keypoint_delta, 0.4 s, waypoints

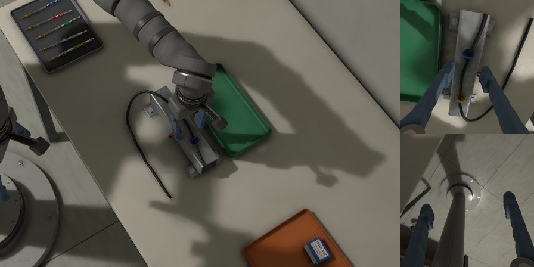R -301 1163 487, 0 100 0, -18 0 -98, 124. L 60 1366 681, 0 100 0, -84 0 -55, 46. Camera 2252, 6 90 44, 100 -6 0

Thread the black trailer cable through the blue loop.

R500500500 L476414511481500489517500512
